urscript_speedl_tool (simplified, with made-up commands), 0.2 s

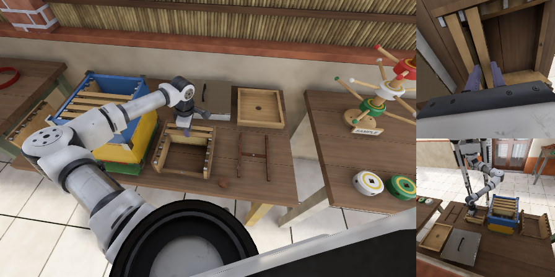R -84 616 477, 0 100 0, -14 0 -99, 24. Base. Head -15 54. Camera 710, 0 81 58, 100 0 0

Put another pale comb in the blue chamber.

speedl(in_tool([-0.001, 0.000, 0.064, 0.00, 0.00, 0.00]), a=5)
rq_move(199)
set_base([0.000, 0.000, 0.00])
set_head([0.00, 0.00])
